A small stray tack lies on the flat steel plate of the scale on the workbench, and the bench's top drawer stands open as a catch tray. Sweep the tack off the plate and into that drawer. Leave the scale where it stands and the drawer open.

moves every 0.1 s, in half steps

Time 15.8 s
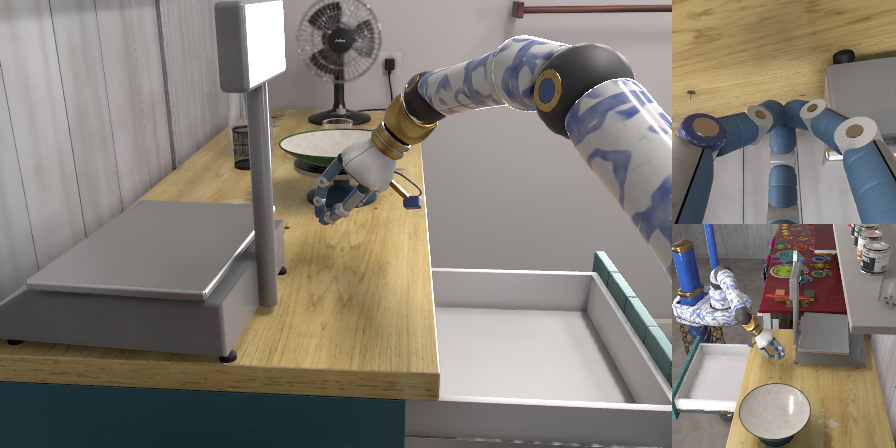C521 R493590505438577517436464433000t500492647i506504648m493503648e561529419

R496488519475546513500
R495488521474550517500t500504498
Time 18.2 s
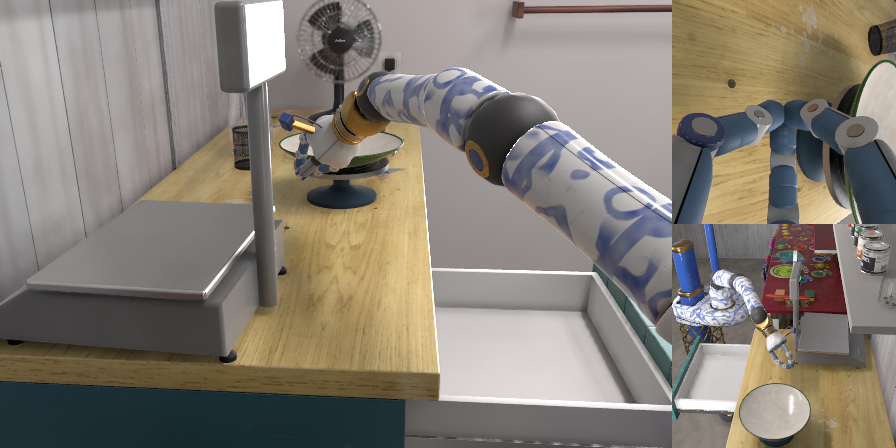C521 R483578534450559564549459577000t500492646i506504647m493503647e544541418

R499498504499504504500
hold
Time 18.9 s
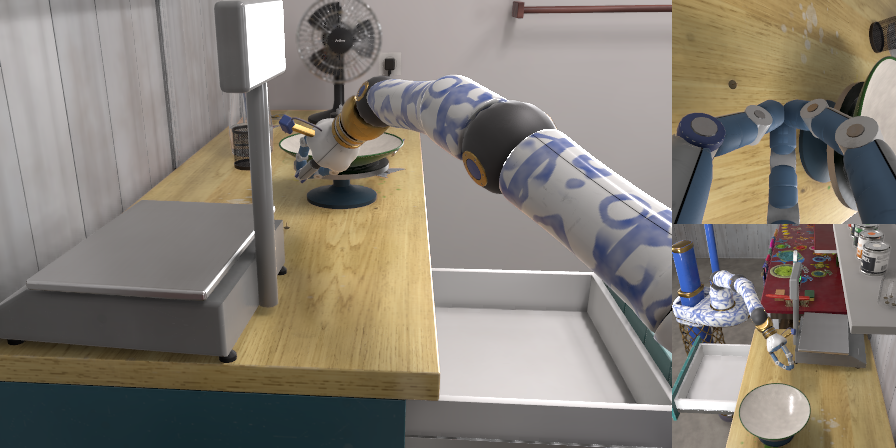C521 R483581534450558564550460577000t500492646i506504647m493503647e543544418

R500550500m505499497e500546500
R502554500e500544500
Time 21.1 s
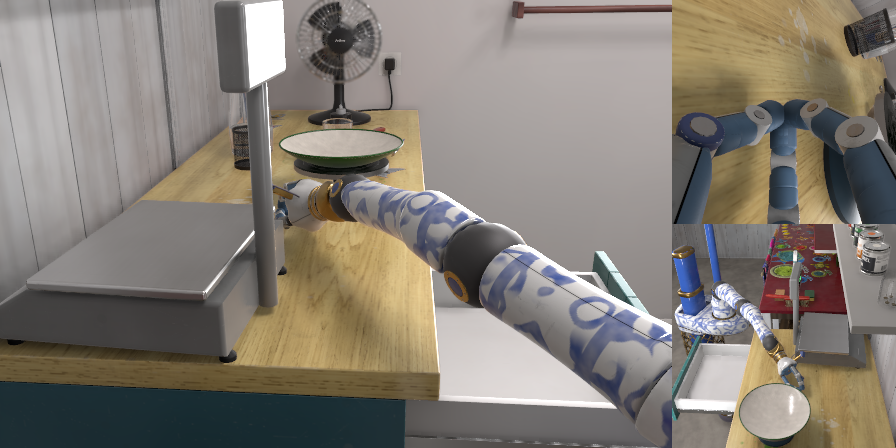C521 R472602545450533580565453560000t500492646i506503647m493503647e540578422

R497518505i495497497
hold
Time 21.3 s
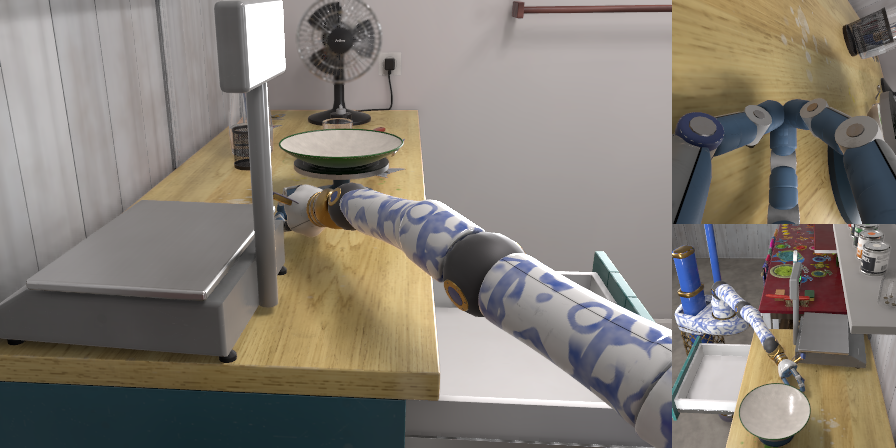C521 R472604545450532581566453559000t500492646i506503647m493503647e540581422

hold
hold
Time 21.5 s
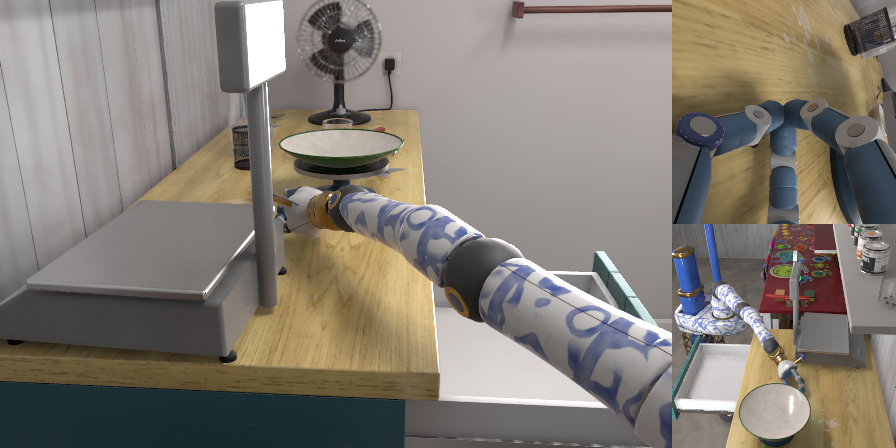C521 R472604545450532581565452559000t500492646i506503647m493503647e540582422

hold
R500502500
R500504500
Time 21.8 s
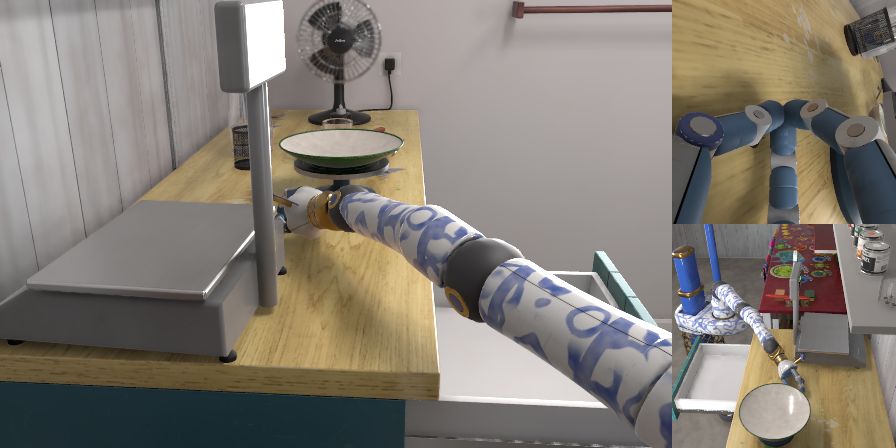C521 R472605545450531581565452559000t500492646i506503647m493503647e540582422

R500508500
R500508500
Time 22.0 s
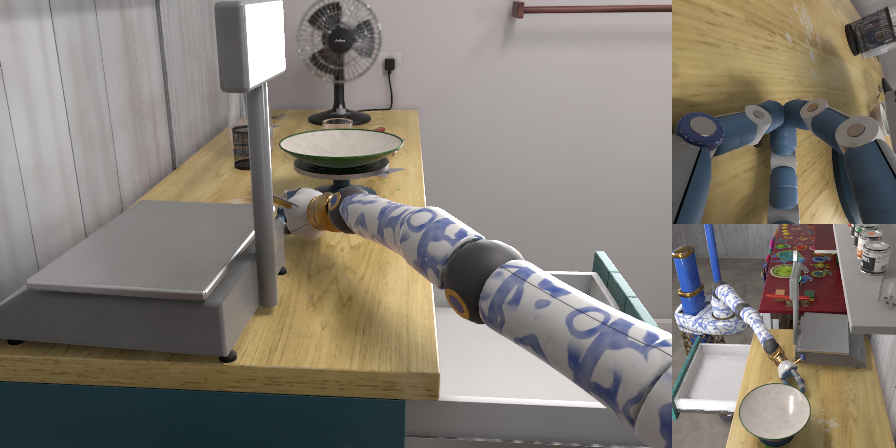C521 R472605545450532581565452559000t500492646i506503647m493503647e540583422

R500508500
R498508500
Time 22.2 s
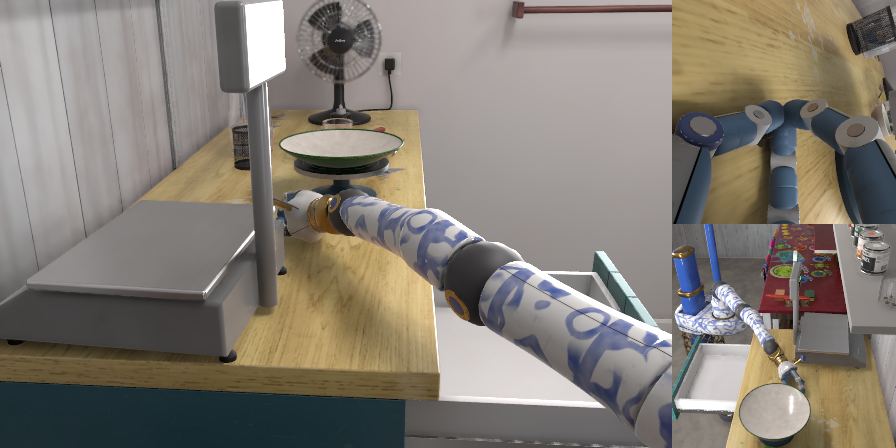C521 R472606545450532581565452559000t500492646i506503647m493503647e540583422

R498510500
R500510500
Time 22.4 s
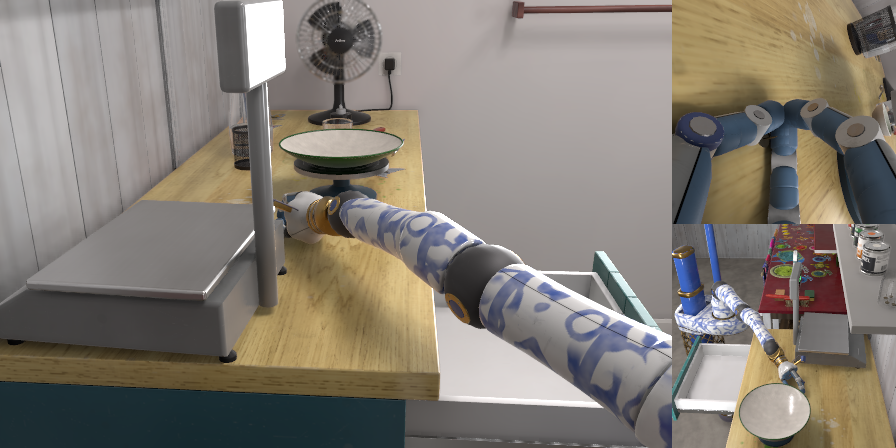C521 R472607545450531581566452559000t500492646i506504647m494504647e540584422

R500500500t500505498i491495495m508496496
R500498500500500500500t500506498m509495496
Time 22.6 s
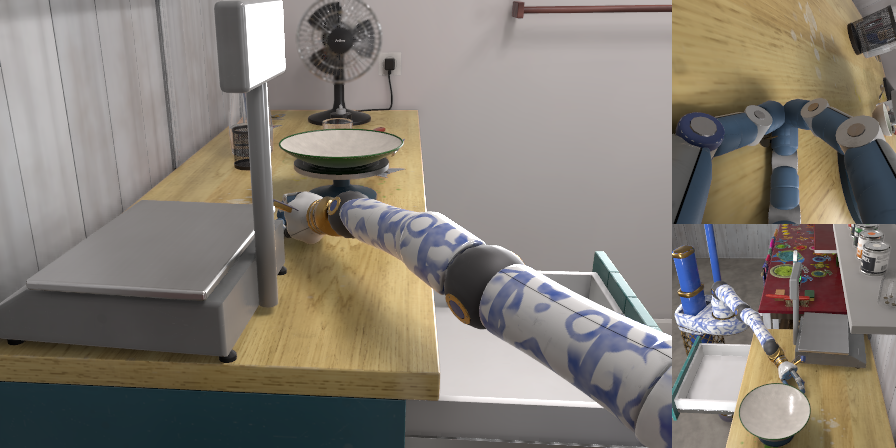C521 R472607545450532581566453559000t500493646i506504647m494504647e540584422

hold
R500500500
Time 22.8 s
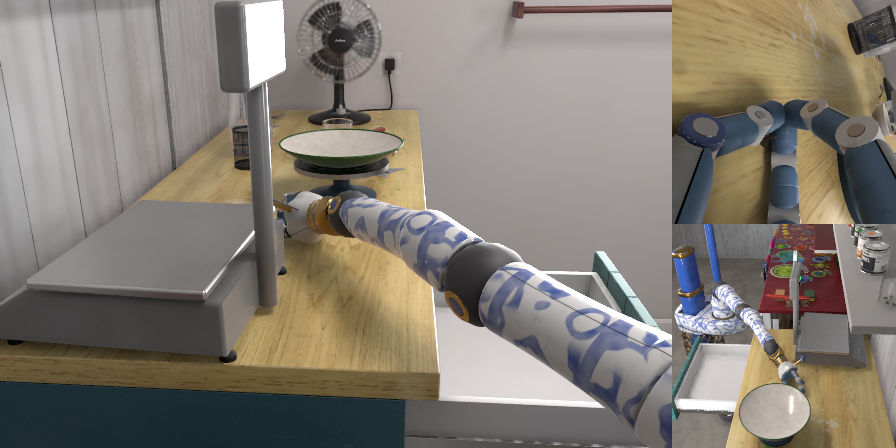C521 R472607545450531581566453559000t500493646i506504647m494504647e540583422

Rt500506497m509495495
Rt500507497
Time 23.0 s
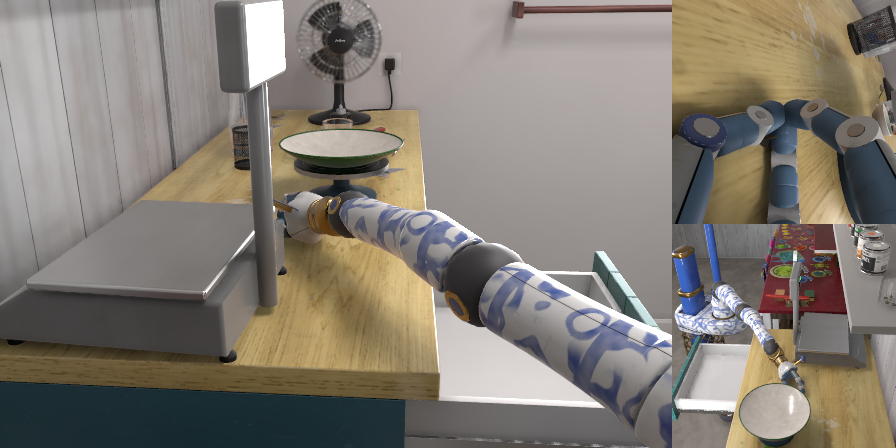C521 R472607545450531581566452559000t500493646i506504647m494504647e540584422

R502498498i490494495
R508498494495500497500t500504499i493496497m507497497
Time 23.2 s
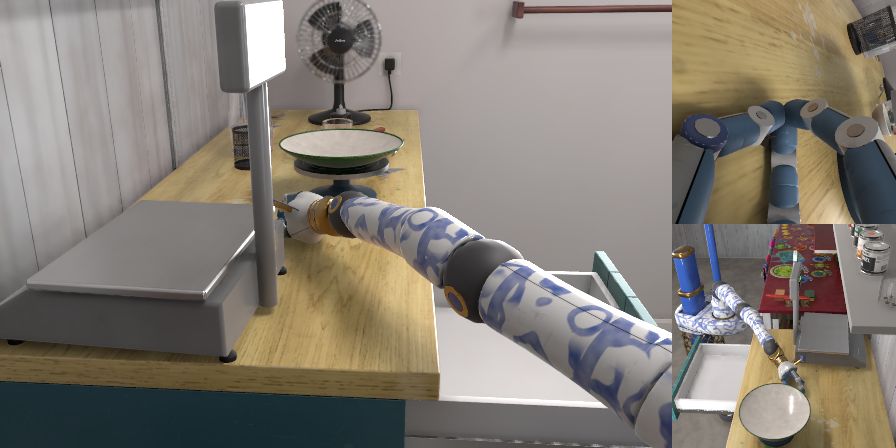C521 R472607545450531581566452559000t500493647i506504648m494504647e540582422

R509498486491498494500t500504498
R513498480487494493500m507497497
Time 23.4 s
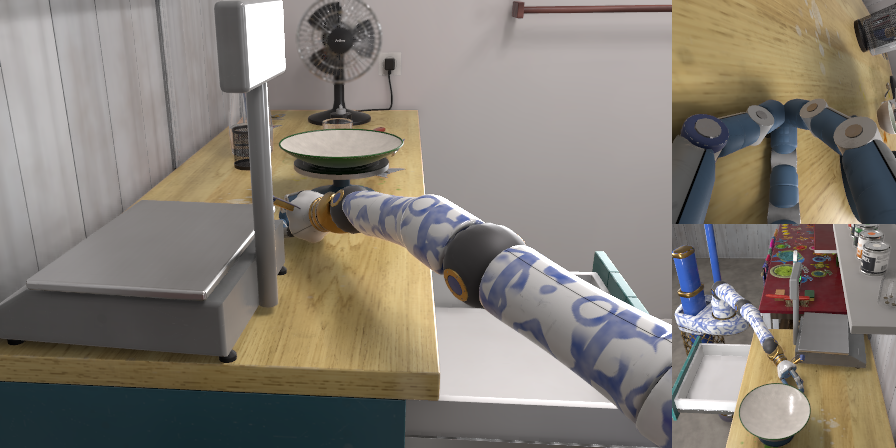C521 R473607543450536579564453561000t500493647i506504648m494504648e540577421

R517498477486494491500
R522496476484492490500t500505497i491495494m508496495
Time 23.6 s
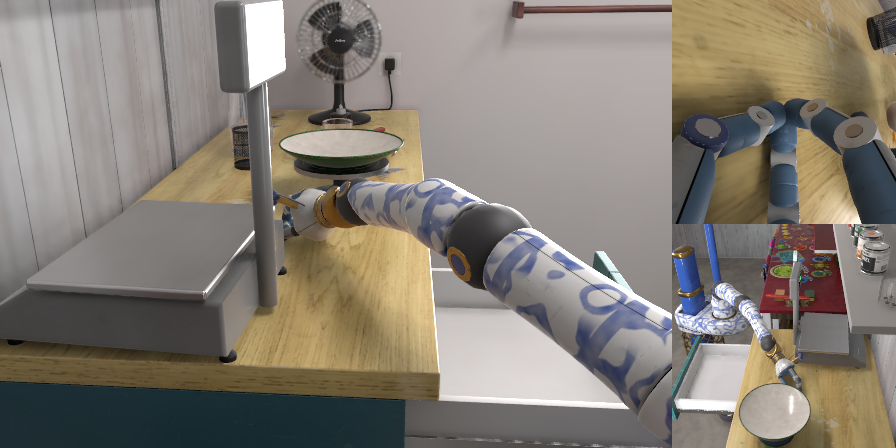C521 R475607541450542576561454565000t500493647i507504648m494503648e540571421

R524496475482488488500t500505498i492495495m507496496
R531498472481486485500m507497496
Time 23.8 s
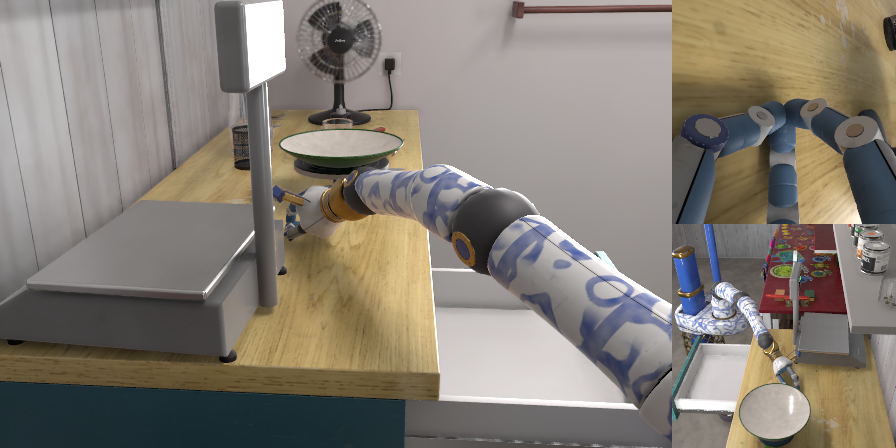C521 R477607539448547572557456569000t500494646i507504648m495502647e541567420

R538498470479486485500i492496496
R544498467483486486500i492495496m507497497
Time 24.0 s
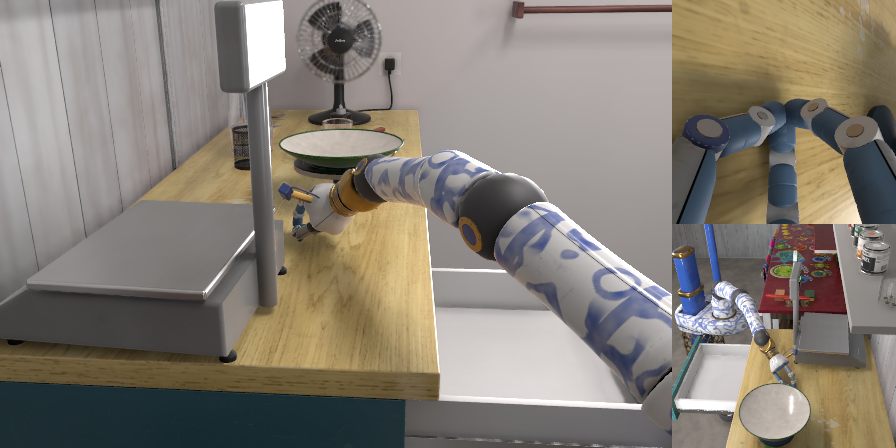C521 R481607535447556564549458576000t500494647i507504648m495502647e543562419

R550498462484486488500t500505498i491495495m508497496
R553498457485486486500t500506498i490494495
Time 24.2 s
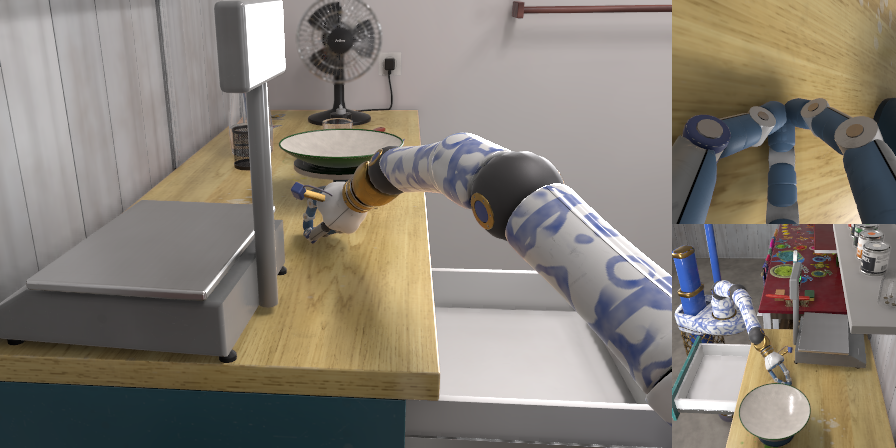C521 R487607530447561559544460581000t500494647i507504648m495501647e546556418

R555498455485486486500t500506497i489493494m509497495
R561498450487486487500
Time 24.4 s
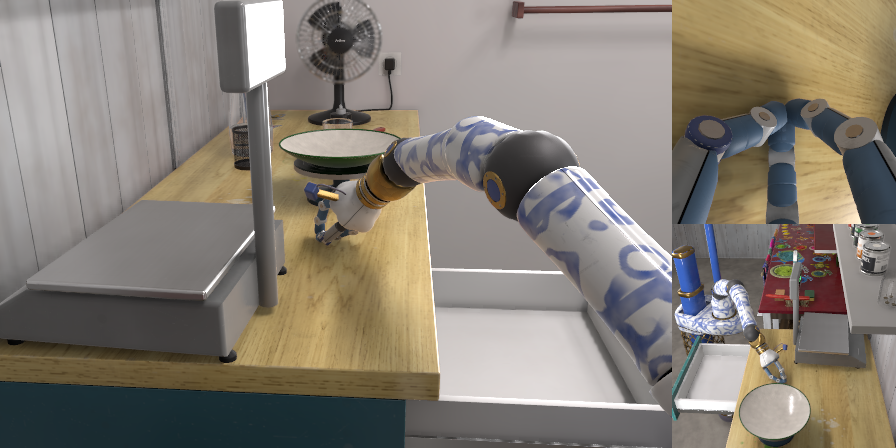C521 R492607525447566553537462585000t500495647i507505649m495500647e549550417

R565498447488488489500
R568498446490492491500
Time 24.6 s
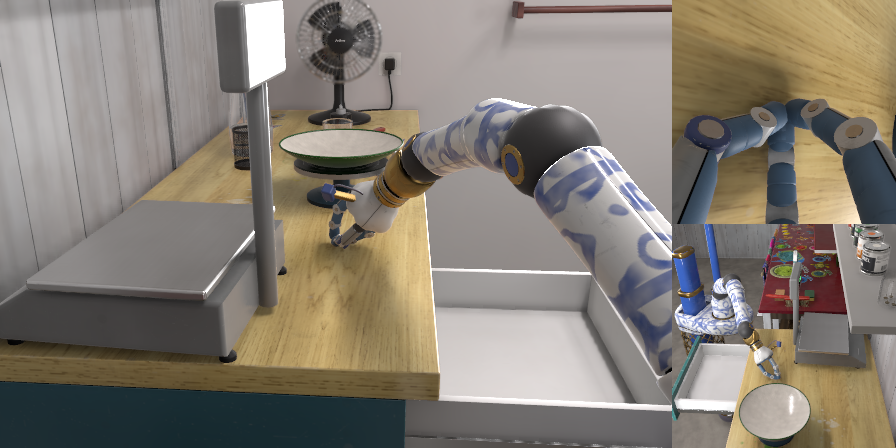C521 R498607521447569549534464587000t500495647i507505649m496500646e552543414

R568500446494494492500
R566500443495494495500e528444465
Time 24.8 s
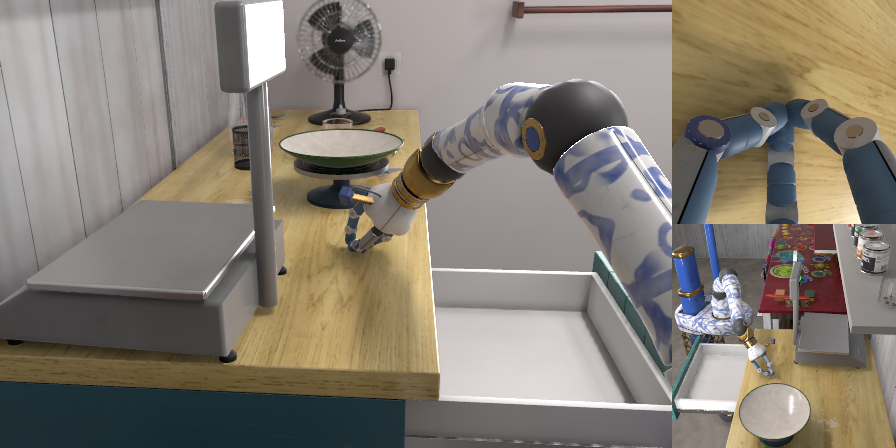C521 R505607515448571547531465588000t500495647i507505649m496500646e556537411

R566500443495494495500e528450465
R568500446495496495500
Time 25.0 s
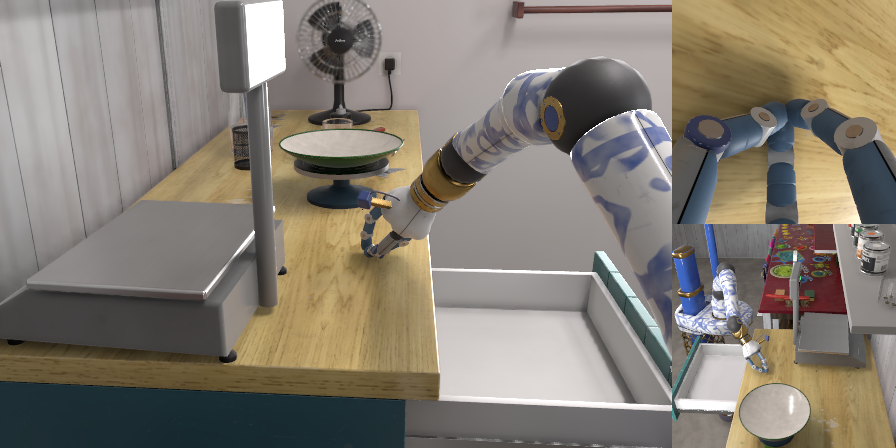C521 R513607507448573544528466590000t500495647i507505649m496500646e559531407

R568500446495496495500
R568500446495494495500
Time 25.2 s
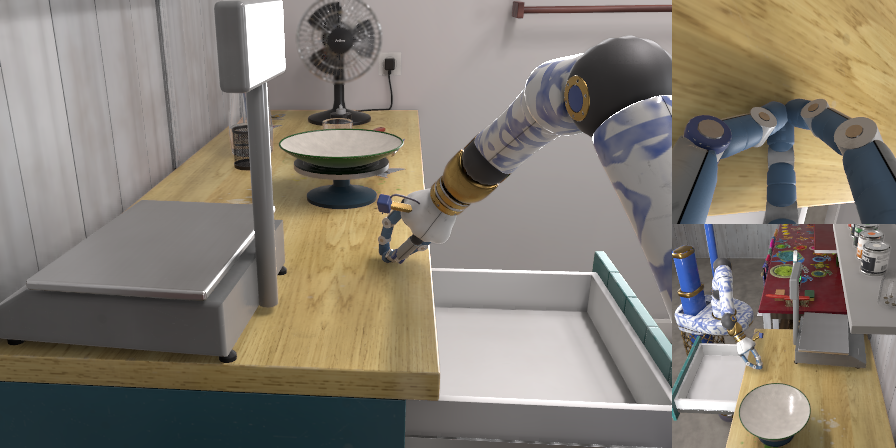C521 R520607501449574543526466590000t500495647i507505649m496500646e563526403

R568500446495494495500
R569500448495496495500
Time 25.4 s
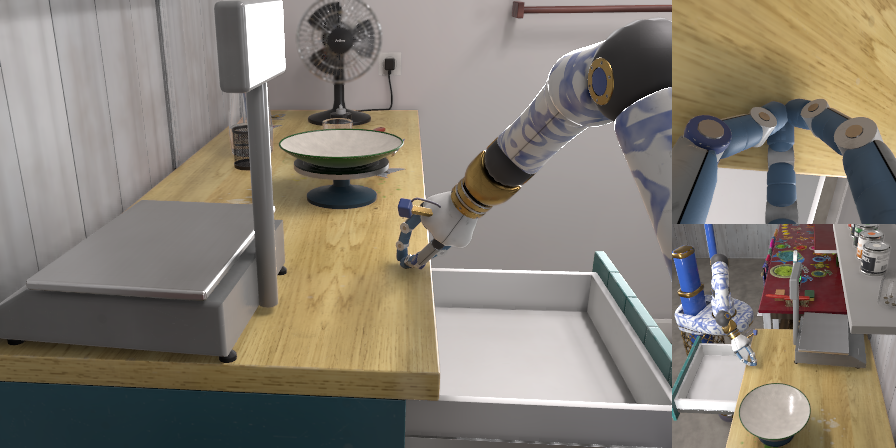C521 R527607496449576541524467591000t500495647i507505649m496500646e567522400

R571500451495496495500
R570500452
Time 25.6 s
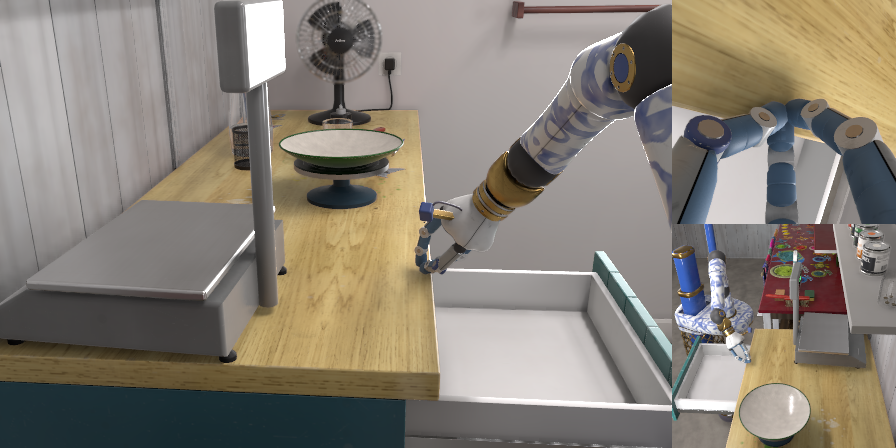C521 R534607490449577539522468592000t500495647i507505649m496500646e570519396

R568500456
R555500465
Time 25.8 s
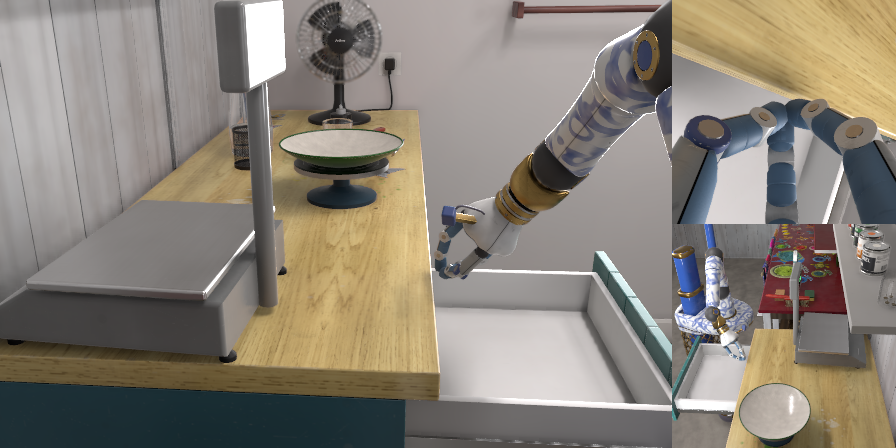C521 R541607486450577539522468592000t500495647i507505649m496500646e573517393

R538500478
R519500490i490493494m507499497
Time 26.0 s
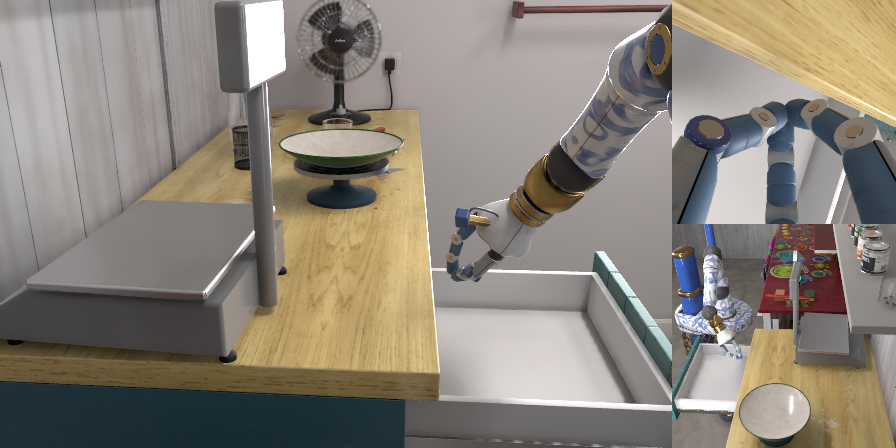C521 R544607484450577539522468592000t500495647i507505649m496500646e575515391

Rt500503498i492494495m505500498
hold
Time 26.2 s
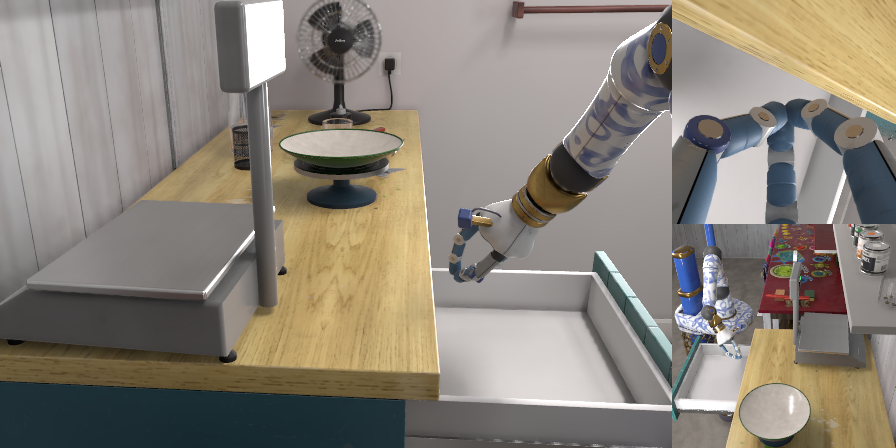C521 R545607484450577539522468592000t500494647i507505649m496500646e575515391

R500500500
Rt500503499i494496496m504501499
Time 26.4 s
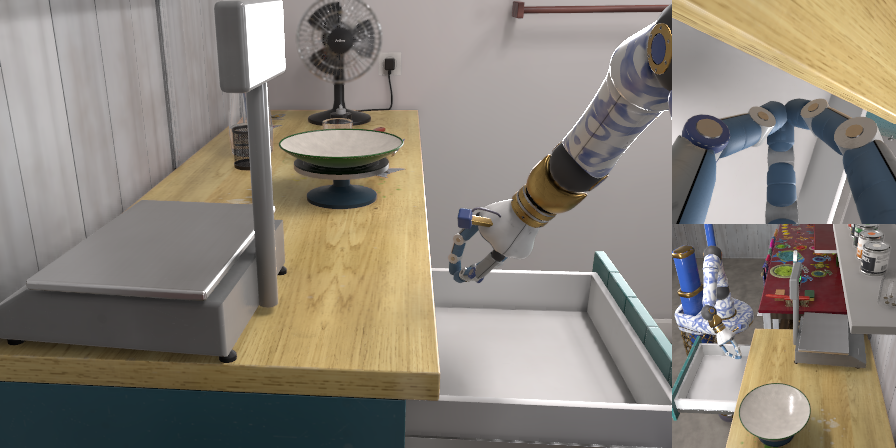C521 R545607484450577538522468592000t500494646i507504649m496500646e575515391

R505504497t500501500i497498498m501502500
R511506496t500497500i501500498m497504500
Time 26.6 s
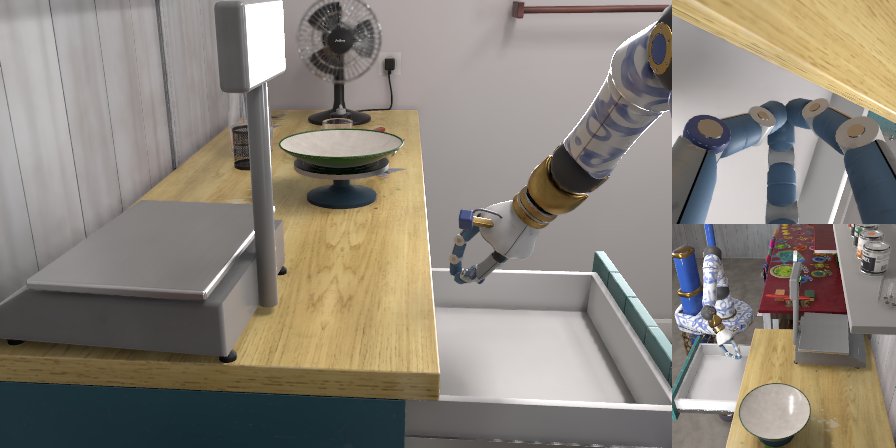C521 R545608483450578538522468592000t500494647i507505649m495501647e576515391

R513508497t500491500i505502498m492506500
R513508497t500486500i510505498m488509500
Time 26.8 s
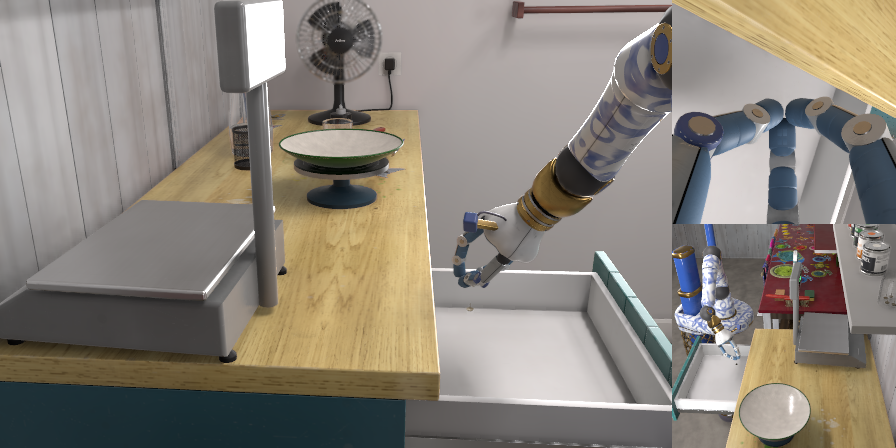C521 R546608483450577538522468592002t500491647i508505647m493503646e576515391

R512508494t500490500
R513508495
